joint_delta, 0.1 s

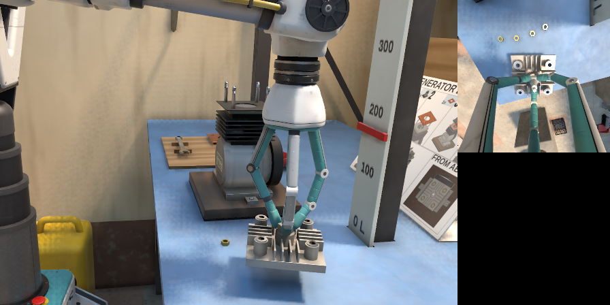R joints 91 63 -94 63 -90 83 -139, 603 -513 852, 2 -2 -100, 75 -66 3, 13, tips 0 -12 198, 11 7 199, -12 7 199. Torso joints 311. Camera 443 -1052 1121, 13 95 -29, 99 -12 5

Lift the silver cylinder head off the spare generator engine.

R467499499479505463491524t500527489i462479479m539479478
